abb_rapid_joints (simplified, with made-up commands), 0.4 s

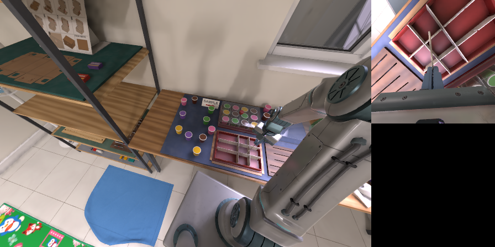R joints -2 22 -4 126 3 32 19, 457 -5 113, 1 0 -100, 37 93 0, 1. Torso joints 502. Base. Camera -12 186 724, 52 29 -81, 48 -88 0
MoveAbsJ [-2.5,21.7,-3.8,125.7,2.8,32.3,18.5], v10, fine, tool0;
g_MoveTo 1.3;
Set_torso [501.7];
Set_base [0.0,0.0,0.0];

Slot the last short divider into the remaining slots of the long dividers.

MoveAbsJ [-8.6,18.7,1.4,131.0,-1.1,29.8,14.3], v200, fine, tool0;
g_MoveTo 0.3;
